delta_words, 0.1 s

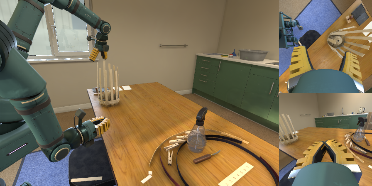R -135 335 556, 62 -1 78, 78 -8 -62, 0. L -260 147 1008, -25 96 15, 49 -1 87, 77. Camera 1244, 1 35 94, 100 -2 0

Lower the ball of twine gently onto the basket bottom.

R right 0 L left 7 down 1 near 46 tipaway 0 close 1
